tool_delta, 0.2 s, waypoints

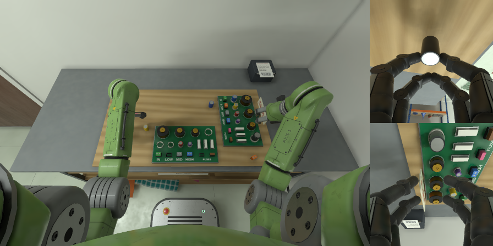R 340 599 368, 0 94 34, -100 0 -1, 37, tips 18 -27 146, 18 26 146, -18 26 147, -18 -26 147. L -279 655 333, -33 94 -8, 22 0 -98, 23, tips 18 17 146, 18 -22 146, -18 -4 146, -18 5 146. Base. Head 0 60. Camera 744, 0 87 50, 100 0 0

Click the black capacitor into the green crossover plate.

R500499500500500500499i500500500m500500500r500500500 L597514441506500515485t500469483i500544474m500542465r500458466 B500500500
